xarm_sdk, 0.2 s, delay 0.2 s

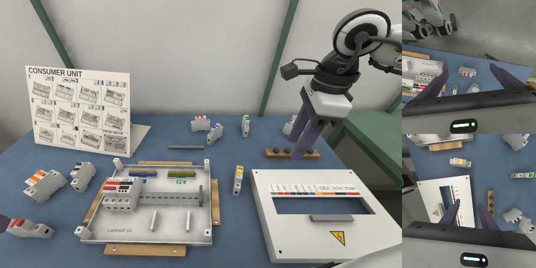R 359 -355 163, 0 0 -100, 84 -54 0, 55. L 360 353 163, 0 0 -100, 0 100 0, 128. Base. Camera 150 -25 473, 71 -23 -67, -30 -95 0
right.set_servo_cartesian([358.7, -354.8, 163.2, -179.9, 0.1, 57.0])
right.set_gripper_position(368)
left.set_servo_cartesian([360.5, 352.5, 162.5, 180.0, -0.1, 180.0])
left.set_gripper_position(850)
base.move(0.0, 0.0, 0.0)

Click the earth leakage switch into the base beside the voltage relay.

right.set_servo_cartesian([358.6, -354.6, 163.3, -179.9, 0.1, 57.0])
left.set_servo_cartesian([361.1, 352.3, 162.6, 180.0, 0.0, 180.0])
base.move(0.6, -0.1, -12.0)
